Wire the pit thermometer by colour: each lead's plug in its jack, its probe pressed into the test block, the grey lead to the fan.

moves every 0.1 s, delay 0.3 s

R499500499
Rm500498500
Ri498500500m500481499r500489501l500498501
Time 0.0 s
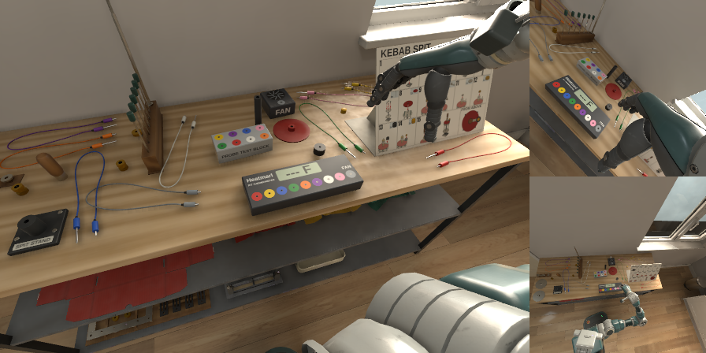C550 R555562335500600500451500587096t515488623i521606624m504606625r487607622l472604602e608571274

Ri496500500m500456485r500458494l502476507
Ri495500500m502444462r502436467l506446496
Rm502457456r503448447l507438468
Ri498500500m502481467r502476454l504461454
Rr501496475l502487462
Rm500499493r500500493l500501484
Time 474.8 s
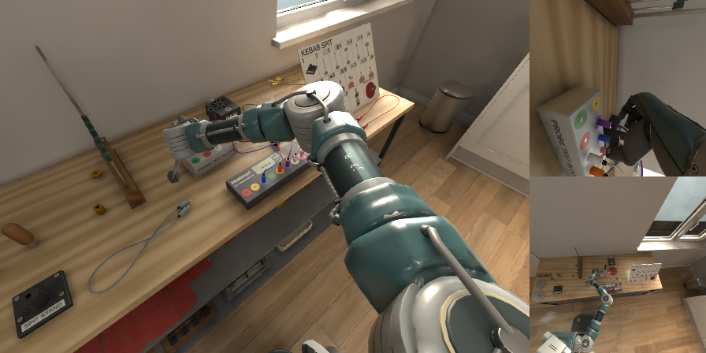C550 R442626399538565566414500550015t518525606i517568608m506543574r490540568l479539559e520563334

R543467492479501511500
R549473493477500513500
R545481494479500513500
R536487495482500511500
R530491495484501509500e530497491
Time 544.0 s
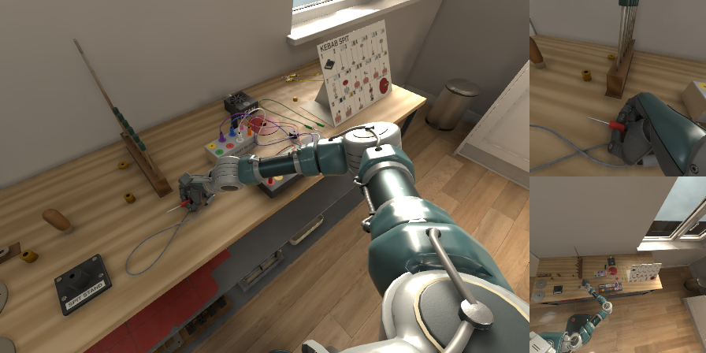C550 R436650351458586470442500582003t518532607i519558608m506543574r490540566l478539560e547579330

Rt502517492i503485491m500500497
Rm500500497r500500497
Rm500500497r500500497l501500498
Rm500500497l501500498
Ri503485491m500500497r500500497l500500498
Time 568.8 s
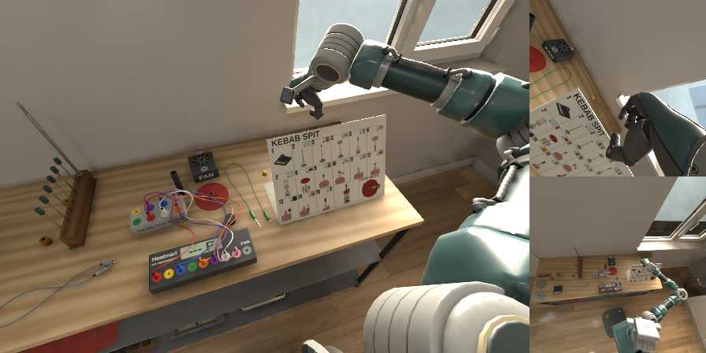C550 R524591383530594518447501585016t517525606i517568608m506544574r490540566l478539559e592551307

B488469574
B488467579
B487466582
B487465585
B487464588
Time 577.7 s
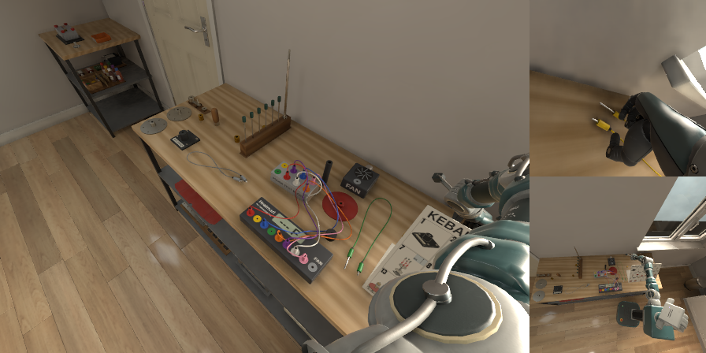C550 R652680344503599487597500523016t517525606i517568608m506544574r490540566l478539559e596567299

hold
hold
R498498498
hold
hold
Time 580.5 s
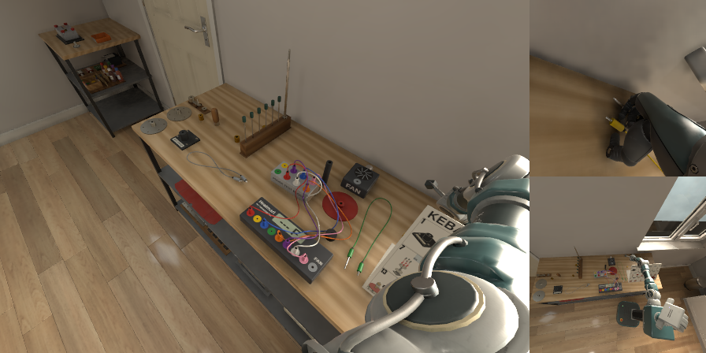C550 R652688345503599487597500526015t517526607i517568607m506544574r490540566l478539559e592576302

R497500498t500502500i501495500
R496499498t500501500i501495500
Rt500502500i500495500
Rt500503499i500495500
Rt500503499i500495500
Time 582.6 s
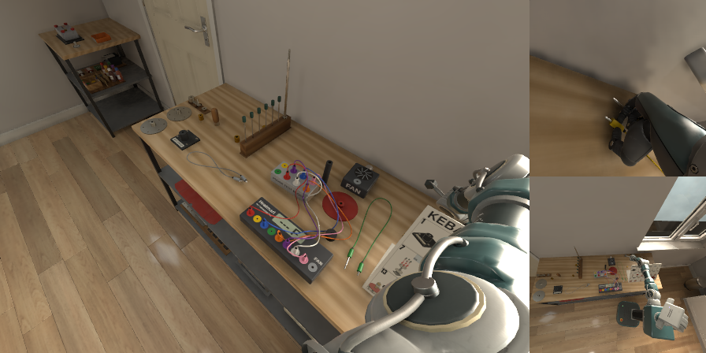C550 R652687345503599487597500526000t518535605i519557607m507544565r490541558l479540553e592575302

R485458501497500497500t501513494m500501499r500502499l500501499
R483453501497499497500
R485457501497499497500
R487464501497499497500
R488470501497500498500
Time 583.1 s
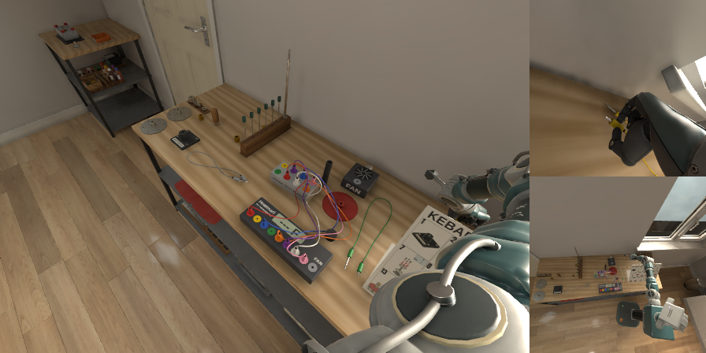C550 R648674346507598483596497526001t518535605i519557607m507545563r490542556l478541551e598562296

R489471501498500498500
R490470501499500498500
R491469501499499498500
R491469501499499498500
R491469501499499498500e505496488
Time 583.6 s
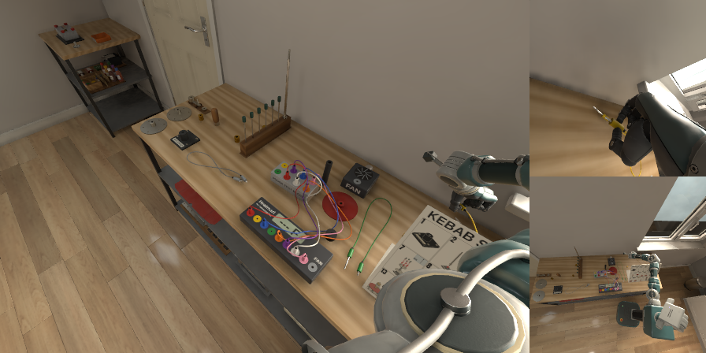C550 R642655347512597479596494528001t518535605i519557608m507546563r490543556l478542551e604553287

R492469501500499498500e505497487
R494468501500499498500
R494468500500499497500
R494468500
R494468500501499498500
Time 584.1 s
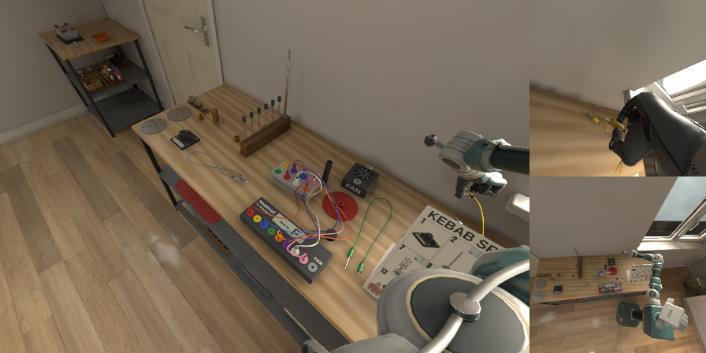C550 R638638349517596479595490530001t518535605i519557608m507546563r490543556l478542551e608548278

R495468501502499498500
R496468501502499498500
R496468501502499498500
R496468501502499498500e502499492
R496468501503498498500e502499492
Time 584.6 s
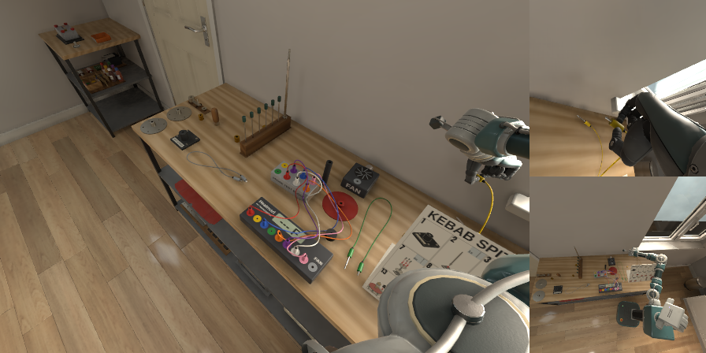C550 R637623349521596480594486531001t518535605i519557608m507546563r490543556l478542551e609545273

R497468502503498498500e502499492
R497468502503498498500e502499492
R497468502503499498500
R497468503503498498500
R496468504504498498500
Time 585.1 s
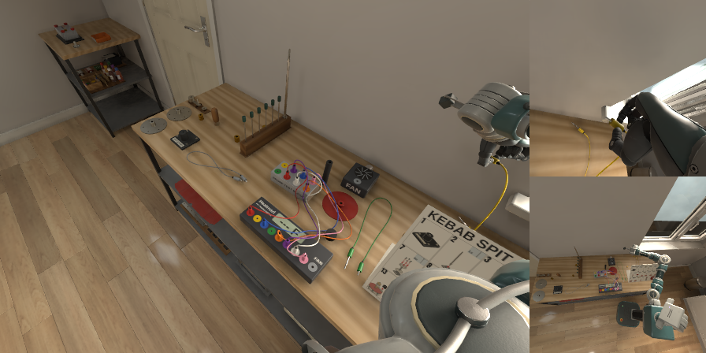C550 R635606351525596486592481533001t518535605i519557608m507546563r490543556l478542551e610544267

R497468504504498498500i503485490
R497468504504498498500
R497468504505497499500
R497468505505497499500
R497468505505497499500
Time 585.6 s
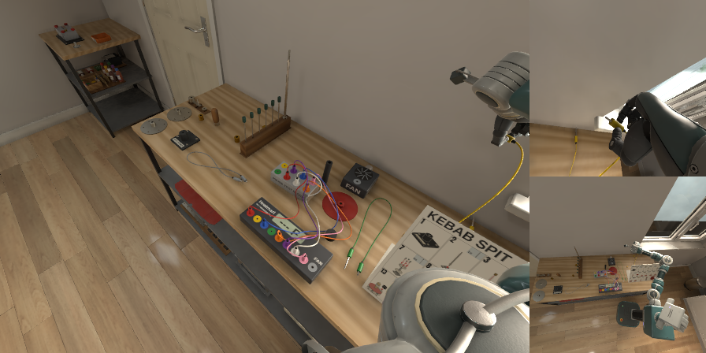C550 R635591353528596492591476534001t518535605i519557608m507546563r490543556l478542551e611543264

R498469504505497498500
R498469503506497499500
R498468503506497499500
R498468503506496499500
R498468502507496499500
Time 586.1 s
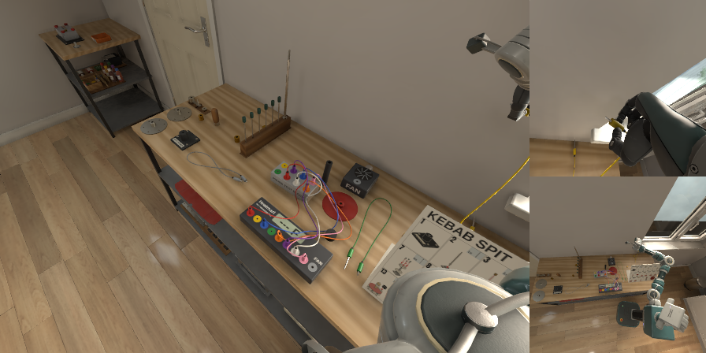C550 R634576356531595501589471536001t518535605i519557608m507546563r490543556l478542551e611542262

R499469500507495499500
R499469500507495499500
R499468499507495500500e501504496
R499462499509494500500
R499458498511493500500
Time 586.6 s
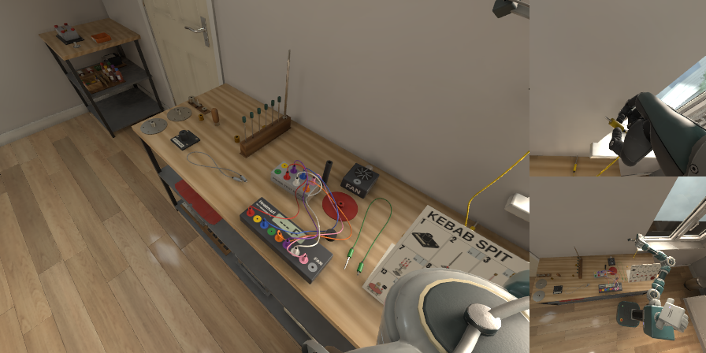C550 R634560358532594514586466539001t518535605i519557608m507546563r490543556l478542551e611542260

R499460496510493500500
R499467495509493500500
R499477496506495500500
R499485498505497500500
R499492500
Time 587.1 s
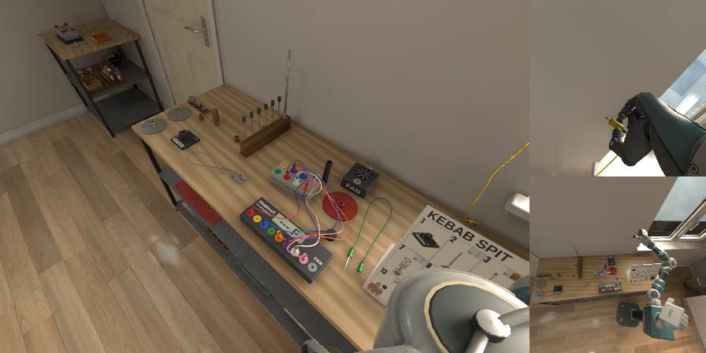C550 R634541358529590531581459542001t518535605i519557608m507546563r490543556l478542551e611543256

hold
hold
hold
hold
hold
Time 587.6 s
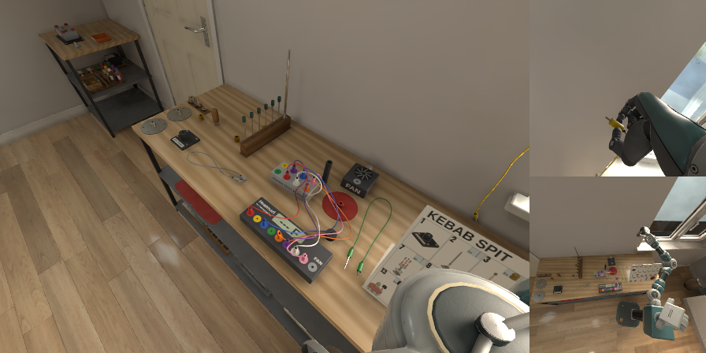C550 R634534357528588539579456543001t518535605i519557608m507546563r490543556l478542551e612543255

R498500500t501512495i503485489
R498500501
hold
R498500500
hold
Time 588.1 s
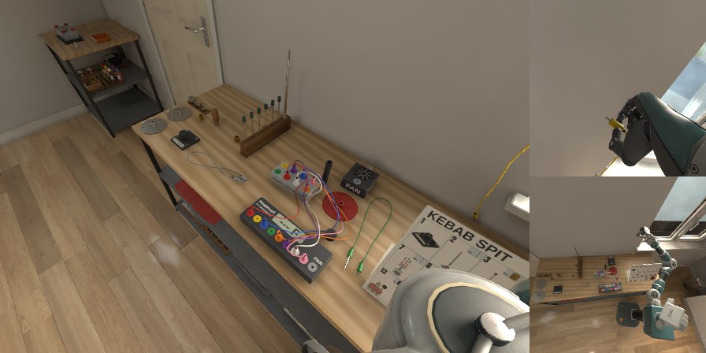C550 R634534358528588539579456543001t518535606i519556607m507546563r490543556l478542551e612543255

hold
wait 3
R499495503499500501500
R500491506499500502500
R500484512498500504500
R500479515497501505500
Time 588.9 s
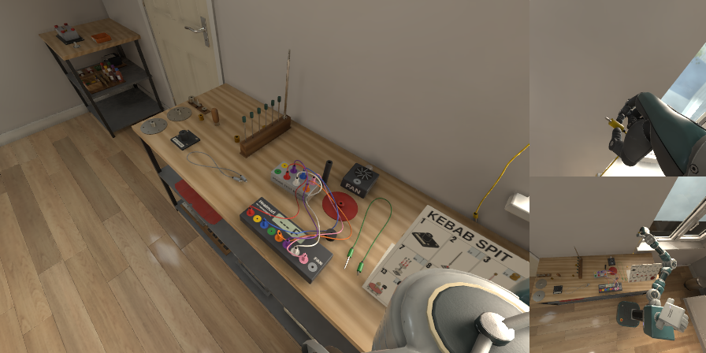C550 R634534358528588539579456543001t518535606i519556607m507546563r490543556l478542551e612543255

R497473516497501505500
R495471514498500505500
R493469512498499505500e487489537
R490469510499499504500e487480526
R486468508501498503500e489473514
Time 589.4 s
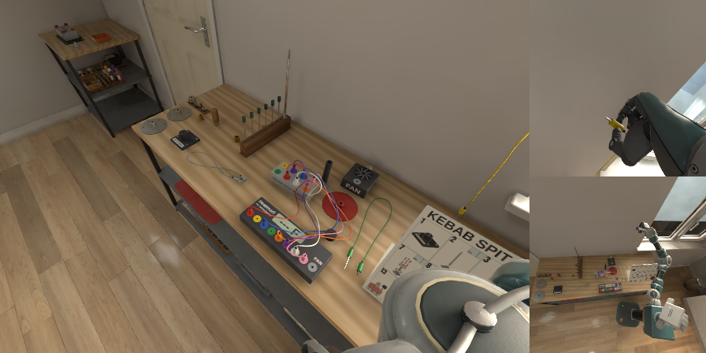C550 R634525364521591535583465544001t518535606i519556607m507546563r490543556l478542551e609541268

R482465507503497502500e489470507
R473461504505495501500
R465462501507493499500
R465469497508493497500
R469479495508493496500
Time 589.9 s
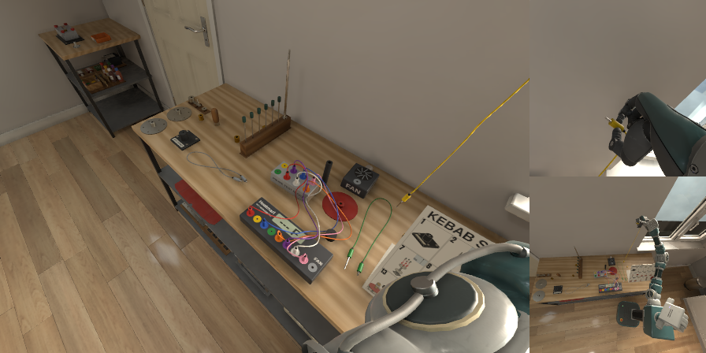C550 R627508369513592536583470547001t518535606i519556607m507546563r490543556l478542551e603527279

R472484494508493496500
R473486494508493496500
R471488493509492496500
R469490492510492495500
R469492491511491495500
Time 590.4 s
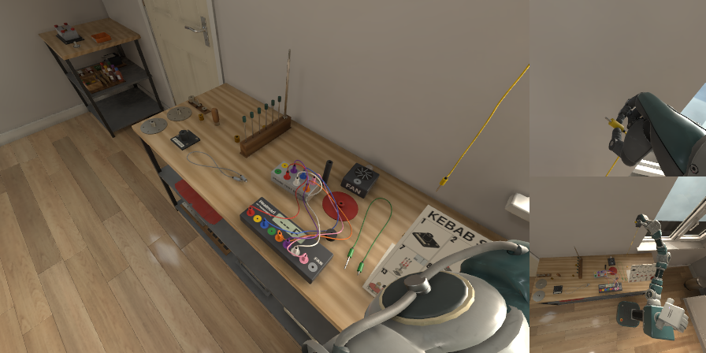C550 R613497369514586548575459552001t518535606i519556607m507546563r490543556l478542551e603526277

R468492491511490495500
R462492490513487494500
R455492488516484493500e491550541
R453491486517482493500e473562564
R456491486517482494500e460555568
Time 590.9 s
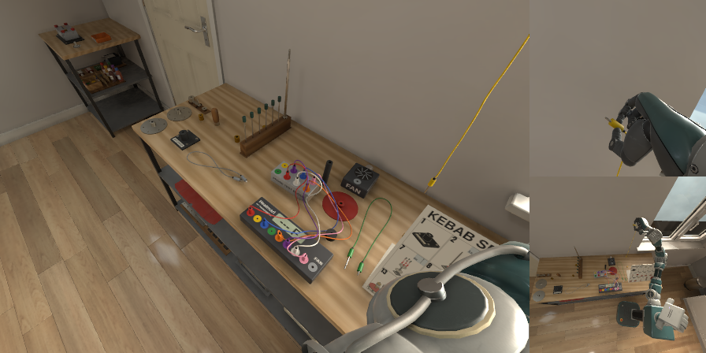C550 R595491365511573567561441554001t518535606i519556607m507546563r490543556l478542551e605537281

R459492486516482494500
R457493483517480495500
R454493481518477496500
R451493481516475499500
R451494485513475501500
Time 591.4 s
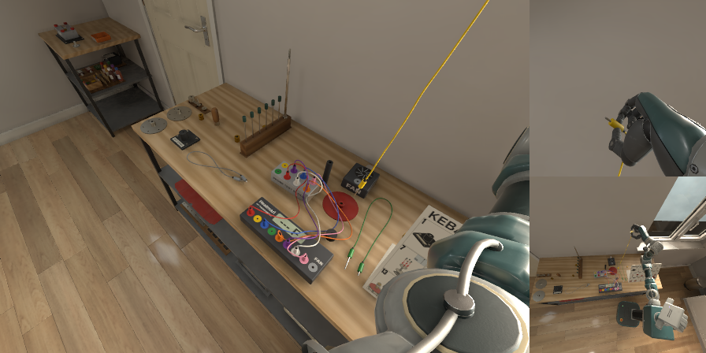C550 R573486359493549587536420548001t518535606i519556607m507546563r490543556l478542551e591561307

R458495489508479502500
R466496493504483503500
R471497494501486503500
R471497495500487504500
R470498498499487504500
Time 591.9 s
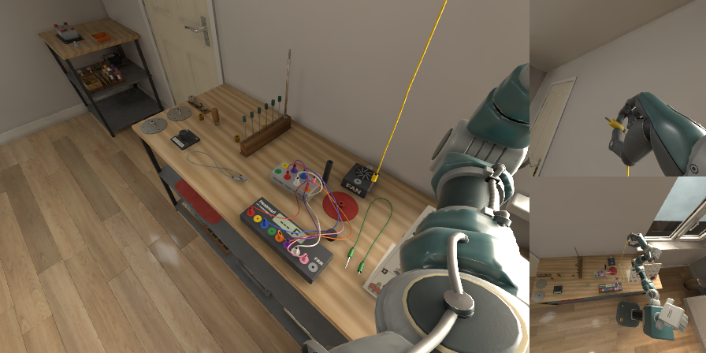C550 R552483354463532587521411541001t518535606i519556607m507546563r490543556l478542551e579569316

R468498501497487505500
R468498502496488506500
R469498502495489506500
R469498503493490506500
R468499505492490506500
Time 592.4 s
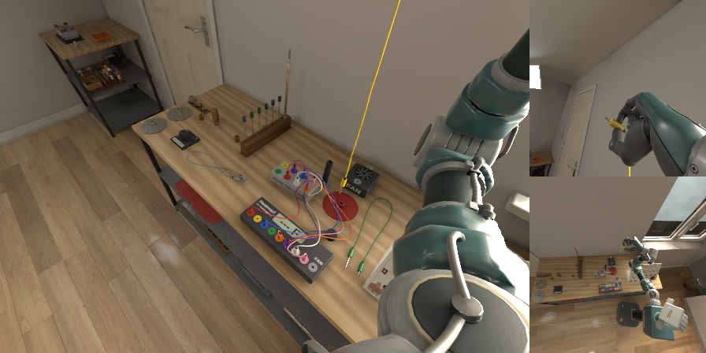C550 R536482353442530576517414547001t518535606i519556607m507546563r490543556l478542551e573569321

R468499507491491506500
R468500508490491507500
R469500509490492507500
R469500509490493506500
R470500510490494506500
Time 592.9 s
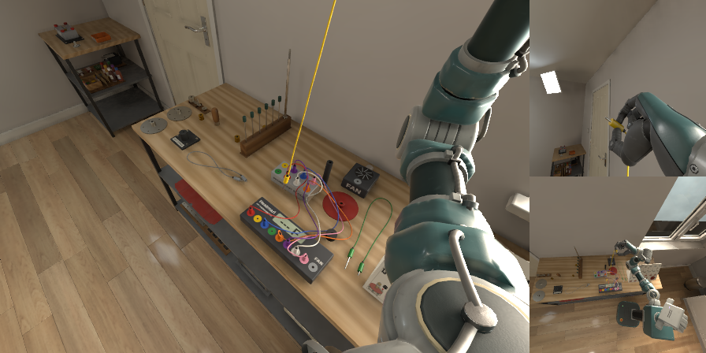C550 R520482356427531560517423561001t518535606i519556607m507546563r490543556l478542551e566567325

R470499510489494506500
R465501514486494507500
R461501517485495508500
R463501517486496507500
R471500513488497506500
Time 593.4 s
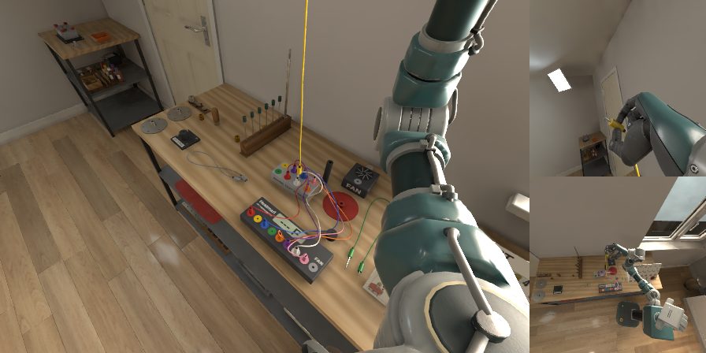C550 R504482362416532544516438576001t518535606i519556607m507546563r490543556l478542551e556564330

R481500507492498504500
R488500503495498503500
R495499501
hold
hold
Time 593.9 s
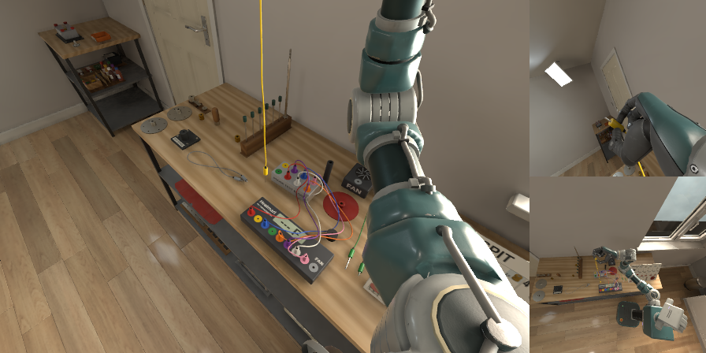C550 R490483369411531532517456588001t518535606i519556607m507546563r490543556l478542551e544561333

hold
hold
hold
R500499497
R500499496
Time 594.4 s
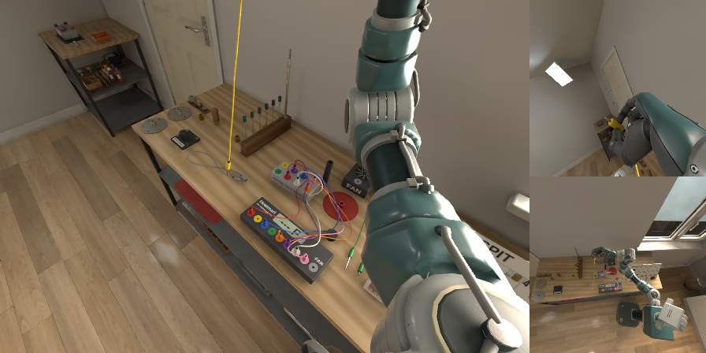C550 R489483370410531531516458589001t518535606i519556607m507546563r490543556l478542551e543561334

Rt502512495i503485488
R500499497
hold
hold
hold
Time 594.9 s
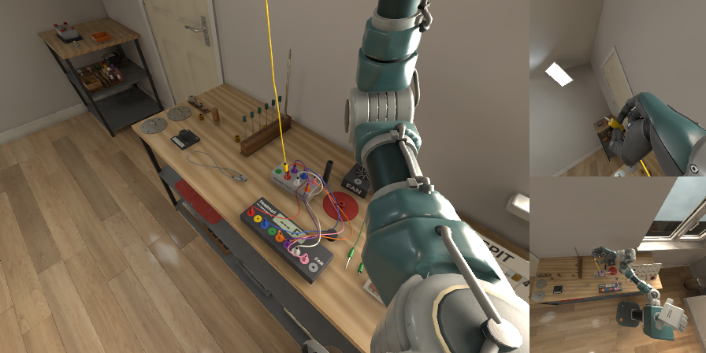C550 R489483369410531531517458589001t518535606i519556607m507546563r490543556l478542551e543561334

hold
hold
hold
hold
hold
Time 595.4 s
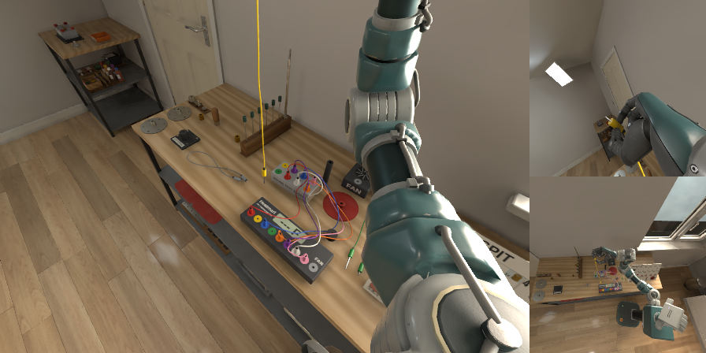C550 R489483369410531531517458589001t519534606i519556607m507546563r490543556l478542551e543561334

hold
hold
B501502499
B504505496
B508510491
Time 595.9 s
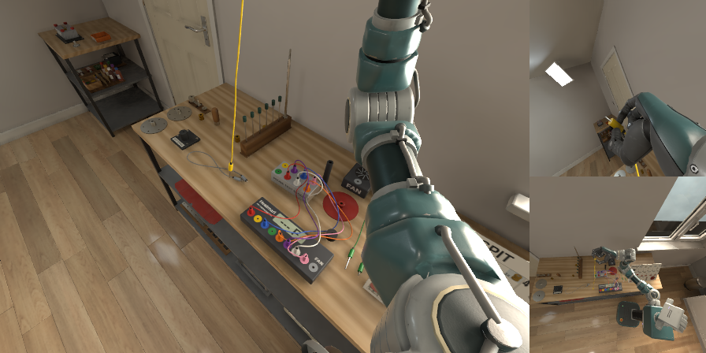C550 R489483369410531531517458589001t519534606i519556607m507546563r490543556l478542551e543561334

B513515487
B516520483
B520525480
B523529476
B527533473
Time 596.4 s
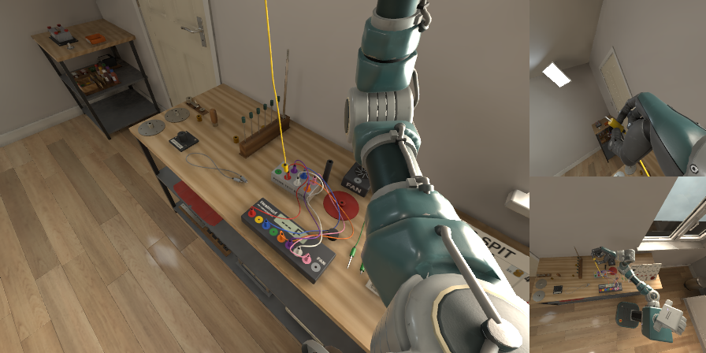C550 R489483369410531531517458589001t519534606i519556607m507546563r490543556l478542551e543561334

B531536469
B534540466
B537543463
B539547460
B542550457
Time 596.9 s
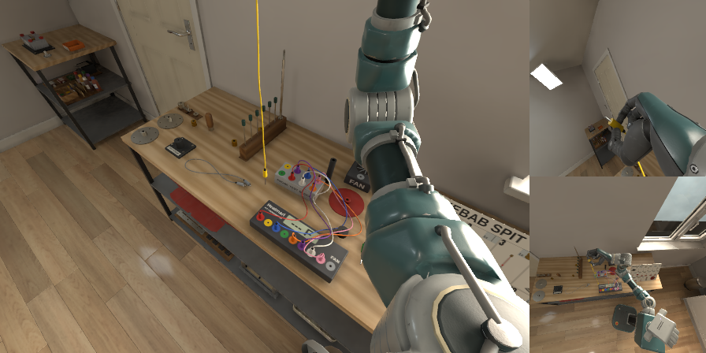C550 R489483369410531531516458589001t519534606i519556607m507546563r490543556l478542551e543561334

B545552455
B547554454
B548556452
B550558450
B551559449
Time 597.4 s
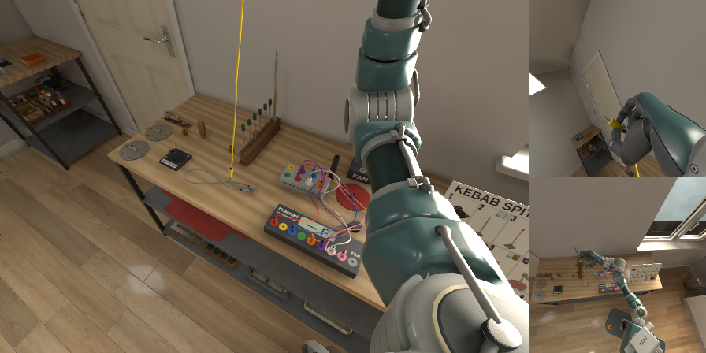C550 R489483369410531531516458589001t519534606i519556607m507546563r490543556l478542551e544561334

B552560448
B552560448
B553561447
B553560448
B552560448
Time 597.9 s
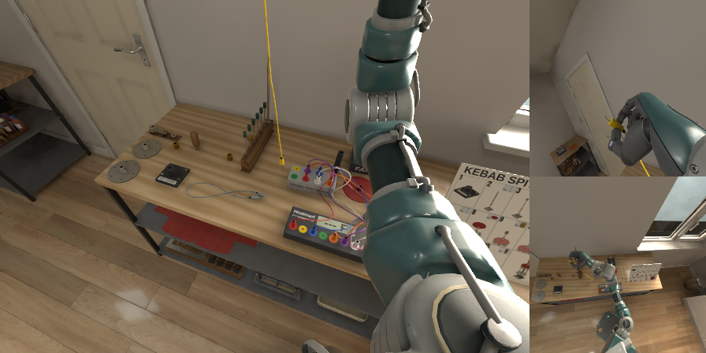C550 R489483369410531531516458589001t519534606i519556607m507546563r490543556l478542551e545561334

B551559449
B550558450
B549557451
B547555453
B545553455
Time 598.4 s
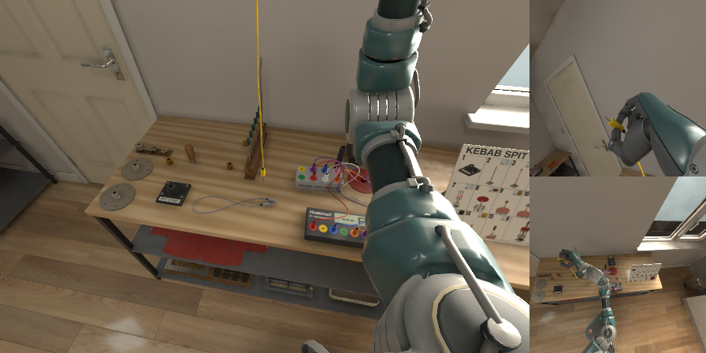C550 R489483369410531531517458589001t519534606i519556607m507546563r490543556l478542551e543561334

B543550457
B540547459
B538544462
B534541465
B531538468
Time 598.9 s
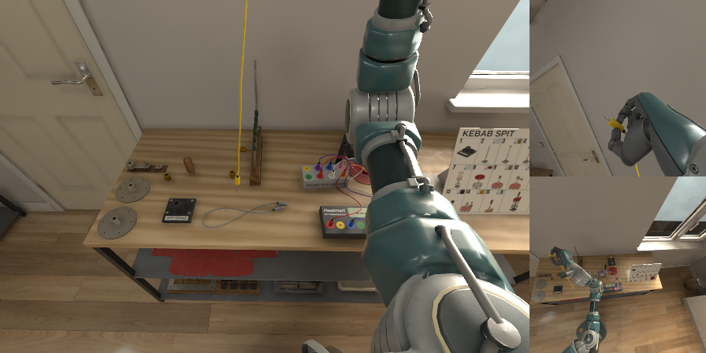C550 R489483369410531531517458589001t519534606i519556607m507546563r490543556l478542551e545561334

Rt500513494i503485490 B528534471
B525529475
B521525479
B516520483
B513516487
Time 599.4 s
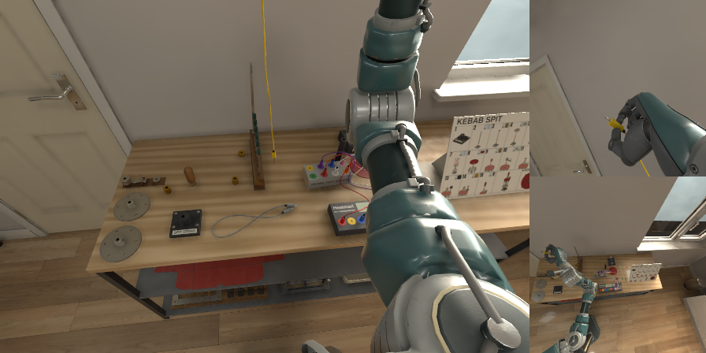C550 R490483369410531531517458589001t518534606i519556607m507546563r490543556l478542551e545561334

B509512490
B505507494
hold
hold
hold
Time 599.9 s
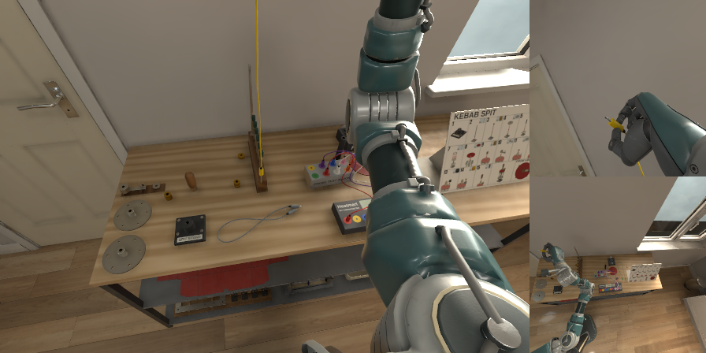C550 R490483369410531531517458589001t518534606i519556607m507545563r490543556l478542551e544561334

hold
hold
hold
hold
hold
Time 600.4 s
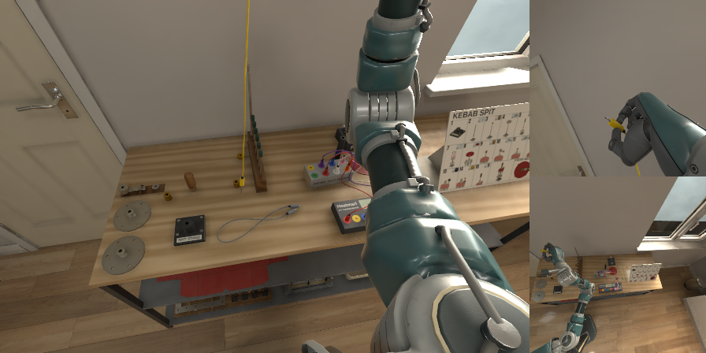C550 R489483369410531531517458589001t518534606i519556607m507545563r490543556l478542551e543561334

hold
hold
hold
hold
hold
